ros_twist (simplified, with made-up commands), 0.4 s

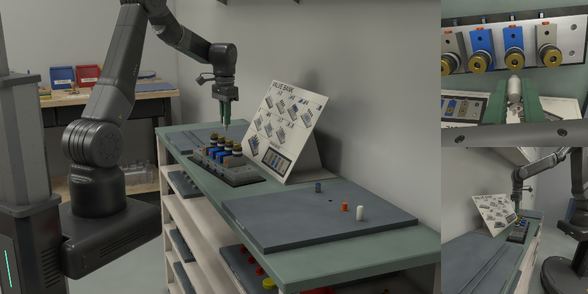R 612 -17 164, -1 0 -100, 44 90 -1, 16. Base. Camera -715 -1007 548, 76 58 -28, 60 -80 -3

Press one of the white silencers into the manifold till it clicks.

twist: {linear: {x: 0.092, y: 0.200, z: -0.033}, angular: {x: 0.00, y: 0.00, z: 0.00}}
gripper: {position: 0.000}
cmd_vel: {linear: {x: 0.000, y: 0.000}, angular: {z: 0.000}}
